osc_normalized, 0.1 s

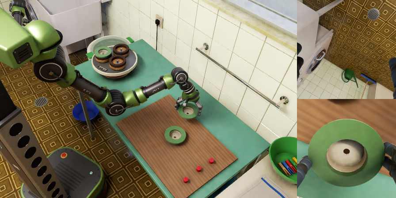R 520 -646 909, 0 0 -100, -14 99 -1, 103, tips 0 -60 146, 12 60 147, -12 60 147. L 532 685 954, 33 34 -88, -94 6 -33, 126, tips 0 75 145, 12 -74 147, -12 -74 147. Base. Camera -372 -949 1981, 58 36 -73, 53 -85 0

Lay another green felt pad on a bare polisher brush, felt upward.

[0.008, 0.040, 0.010, 0.000, 0.001, 0.021, -0.39, 0.000, 0.000, 0.000, 0.000, 0.000, 0.000, 0.000, 0.000, 0.000, 0.000, 0.000, 0.000, 0.000, 0.000, 0.000, -1.00, 0.000, 0.000, 0.000, 0.000, 0.000, 0.000, 0.000, 0.000, 0.000, 0.000, 0.000, 0.000]
